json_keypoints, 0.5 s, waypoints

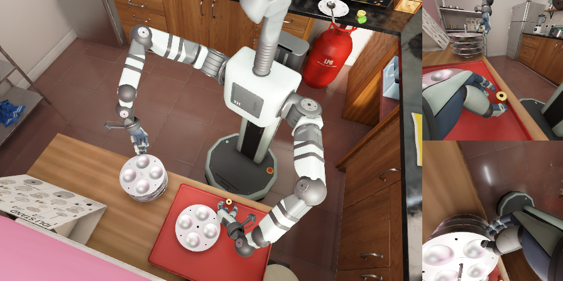R 522 -249 119, 57 62 -54, -55 -20 -81, 17, tips 12 24 104, 20 54 105, 5 54 106, -8 33 55. L 448 166 37, -73 -24 -63, -32 95 1, 22, tips 12 -15 105, 13 -63 105, 5 -37 62, -8 -34 55. Base. Camera 707 274 1049, -39 -30 -87, -62 78 0
{"right": {"points": [454.3, -324.0, 183.7, 532.6, -245.6, 133.9, 512.0, -253.2, 103.7], "thumb": [12.5, 24.5, 104.5], "index": [20.0, 54.4, 105.5], "middle": [5.1, 54.5, 105.7], "ring": [-8.2, 33.4, 55.0]}, "left": {"points": [535.8, 194.9, 112.9, 440.9, 185.7, 37.0, 454.5, 145.7, 36.6], "thumb": [12.3, -15.3, 104.7], "index": [12.6, -63.3, 105.2], "middle": [5.4, -36.9, 62.2], "ring": [-8.2, -33.6, 55.5]}, "base": [0.0, 0.0, 0.000]}

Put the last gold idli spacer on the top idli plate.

{"right": {"points": [426.6, -350.7, 204.0, 505.2, -267.7, 162.4, 491.0, -281.4, 127.6], "thumb": [12.5, 22.5, 104.5], "index": [20.0, 55.4, 105.5], "middle": [5.1, 55.5, 105.7], "ring": [-8.2, 33.8, 54.6]}, "left": {"points": [523.0, 191.4, 101.6, 428.7, 182.0, 25.0, 442.3, 142.0, 24.8], "thumb": [12.4, -15.3, 104.7], "index": [12.3, -63.2, 105.6], "middle": [5.4, -36.9, 62.3], "ring": [-8.2, -33.7, 56.0]}}
